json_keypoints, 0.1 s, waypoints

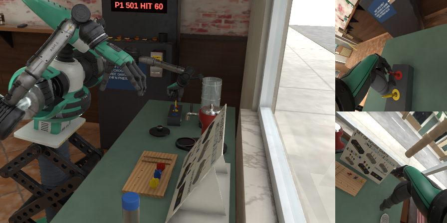R 403 -326 406, 0 0 -100, 100 0 0, 96, tips 15 -12 123, 21 106 124, 4 106 125, -13 107 122, -28 104 102. L 453 509 80, -8 -6 -99, 65 -76 -1, 0, tips 17 -37 105, 19 -54 107, 6 -43 71, -10 -41 62, -21 -39 57. Base. Camera 662 -1153 669, -14 92 -36, 99 16 2
{"right": {"points": [402.5, -326.9, 526.1, 344.7, -326.4, 406.0, 460.7, -326.5, 406.3], "thumb": [15.0, -12.1, 123.1], "index": [21.1, 105.7, 124.2], "middle": [4.0, 106.3, 125.3], "ring": [-12.5, 106.7, 121.6], "little": [-28.1, 104.4, 102.2]}, "left": {"points": [463.3, 516.6, 199.0, 459.8, 501.4, 79.6, 446.8, 516.6, 79.7], "thumb": [17.4, -36.9, 105.1], "index": [19.0, -53.9, 106.6], "middle": [6.2, -43.4, 70.7], "ring": [-9.8, -40.7, 62.5], "little": [-20.7, -39.4, 56.6]}, "base": [0.0, 0.0, 0.000]}

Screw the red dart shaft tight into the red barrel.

{"right": {"points": [402.5, -326.5, 526.1, 344.4, -326.4, 406.1, 460.4, -326.4, 406.1], "thumb": [14.9, -12.0, 123.1]}, "left": {"points": [464.5, 515.1, 195.9, 457.2, 501.2, 76.5, 448.5, 519.2, 76.7], "thumb": [18.6, -43.4, 102.3], "index": [20.0, -47.0, 103.8], "middle": [6.3, -43.5, 66.5], "ring": [-9.8, -40.7, 58.5], "little": [-20.2, -40.4, 55.3]}, "base": [-0.5, -0.3, 0.000]}
